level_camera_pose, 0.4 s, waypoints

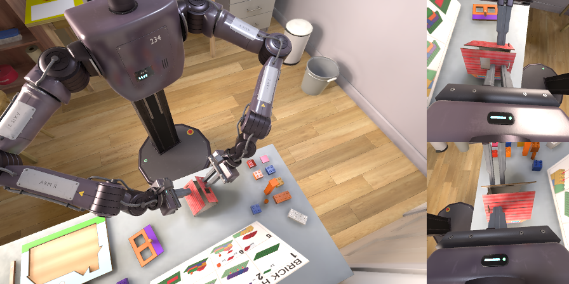R -106 753 224, 61 71 35, 49 0 -87, 0. L -33 750 260, -62 71 -35, -49 0 87, 12. Base. Camera 851, -1 87 50, 100 1 0
R474688306561571535549500413000 L492688315438571465451500587012 B500500500

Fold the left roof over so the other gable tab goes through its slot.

R474688306562571534548500413000 L490689314438571465451500587012
